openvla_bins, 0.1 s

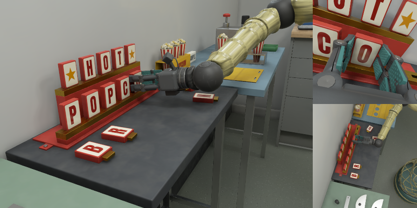R -54 -76 905, -87 1 49, 46 -33 82, 49. Camera 320, -2 -93 -35

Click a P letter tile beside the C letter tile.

128 123 126 128 128 128 89
